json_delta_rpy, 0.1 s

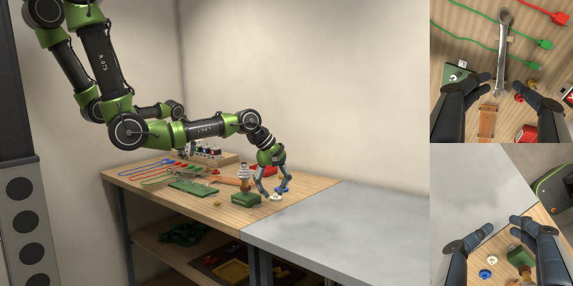R 535 -384 109, 0 0 -100, -85 52 0, 26, tips 0 -22 145, 12 21 147, -12 21 147. L 628 271 105, 0 0 -100, 93 36 0, 36, tips 0 27 146, 12 -26 147, -12 -26 147. Base. Camera -212 -1165 498, 56 80 -20, 81 -58 -8

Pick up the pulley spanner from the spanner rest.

{"right": {"position": {"x": -0.3, "y": -0.5, "z": 0.0}}, "left": {"position": {"x": -0.3, "y": -0.5, "z": 0.3}, "grip": 0.29}, "base": {"forward": 1.5, "left": -2.1, "turn_left": 0.6}}
